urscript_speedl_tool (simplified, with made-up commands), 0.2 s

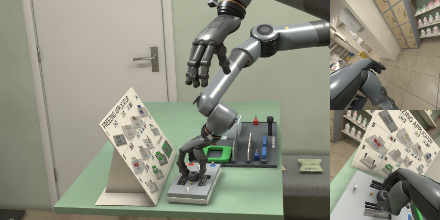R 44 687 1538, -1 100 0, -84 -1 55, 39, tips 16 19 123, 26 73 124, 6 74 125, -13 42 61. L 85 286 1179, 0 100 0, 71 0 70, 96, tips 17 13 122, 29 -106 123, 6 -107 125, -18 -107 121. Camera 748, -2 29 96, 100 7 0

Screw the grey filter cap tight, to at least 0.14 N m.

right: speedl(in_tool([-0.004, -0.005, 0.001, 0.01, -0.01, -1.94]), a=5)
right: rq_move(159)
right: set_thumb([-0.002, 0.006, 0.000])
right: set_index([0.000, 0.000, 0.000])
right: set_middle([0.000, 0.000, 0.000])
right: set_ring([0.001, -0.004, 0.015])
left: speedl(in_tool([0.000, 0.000, 0.000, 0.00, 0.00, 0.00]), a=5)
left: rq_move(0)
left: set_thumb([0.000, 0.000, 0.000])
left: set_index([0.000, 0.000, 0.000])
left: set_middle([0.000, 0.000, 0.000])
left: set_ring([0.000, 0.000, 0.000])
